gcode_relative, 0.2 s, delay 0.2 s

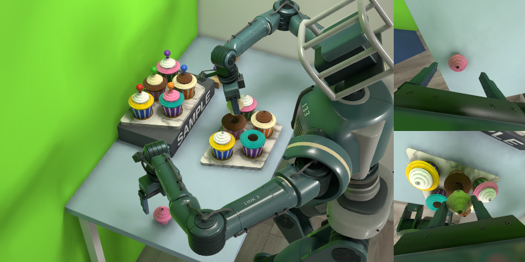R 387 -115 155, -18 -12 -98, 50 -87 1, 55. L 449 300 96, -1 0 -100, -51 -86 0, 99. Base. Camera -69 1121 1381, 30 -63 -72, -91 -42 -2

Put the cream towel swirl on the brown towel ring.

T1 G91 G1 X0.2 Y-0.1 Z-1.4 A0.0 B0.0 C0.0 S53.1
T2 G91 G1 X0.0 Y0.3 Z-2.1
